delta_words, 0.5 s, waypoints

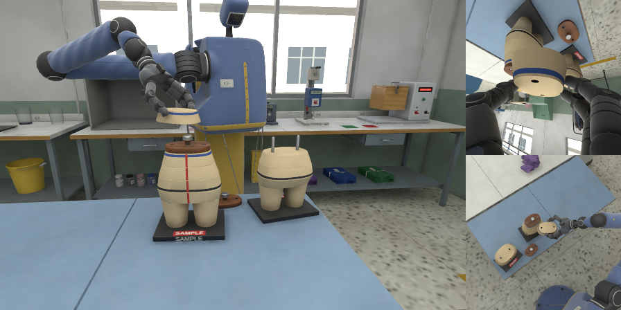R -176 106 850, 57 70 -43, 57 4 82, 81, tips 0 -57 176, 15 48 178, -15 45 178. Base. Camera 445, 0 29 96, 100 0 0

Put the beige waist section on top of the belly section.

R right 199 up 11 away 14 ccw 27 close 15t500524498i500481498m500482498 B500500500
